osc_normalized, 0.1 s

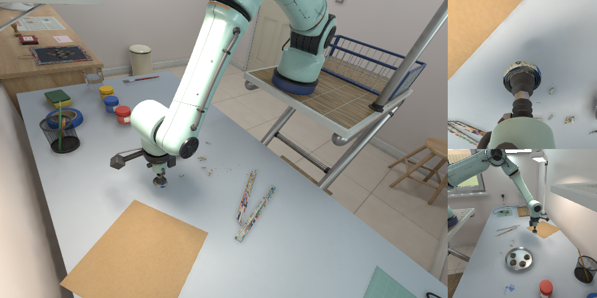R 854 -15 816, -1 0 -100, 0 -100 0, 0. Camera 1014 347 1292, -55 -52 -66, -76 63 14

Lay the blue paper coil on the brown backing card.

[0.101, 0.114, -0.002, 0.000, 0.000, 0.000, 1.00]
